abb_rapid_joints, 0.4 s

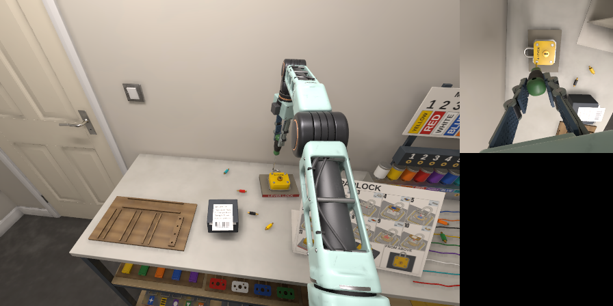R joints -4 62 -4 31 4 84 68, 726 33 273, 4 1 -100, -92 -40 -4, 31. Torso joints 446. Base. Camera 5 146 773, 77 10 -63, 13 -99 0
MoveAbsJ [-3.6,62.0,-3.9,31.3,3.9,84.4,68.0], vmax, fine, tool0;
g_MoveTo 30.8;
Set_torso [445.8];
Set_base [0.0,0.0,0.0];

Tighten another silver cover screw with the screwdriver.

MoveAbsJ [-1.9,62.1,2.6,31.1,-2.0,84.6,18.0], vmax, fine, tool0;
g_MoveTo 0.0;
Set_base [-0.1,0.1,0.0];
